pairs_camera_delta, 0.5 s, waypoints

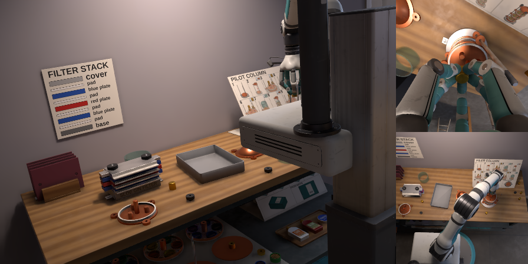R 390 -164 1511, 12 95 28, 99 -13 0, 16, tips 0 -16 145, 15 -5 145, 10 13 145, -10 13 145, -15 -5 145. Base. Camera 515, -12 -95 -28

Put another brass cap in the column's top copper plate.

position x=+8 y=+65 z=+19 rotation rx=+0.2 ry=+0.0 rz=+0.0 grip=-15 thumb thumb_x=+0 thumb_y=+14 thumb_z=-8 index index_x=-19 index_y=+7 index_z=-12 middle middle_x=-12 middle_y=-15 middle_z=-11 ring ring_x=+12 ring_y=-17 ring_z=-12 little little_x=+19 little_y=+5 little_z=-12 | base forward=+0 left=+0 turn_left=+0.0
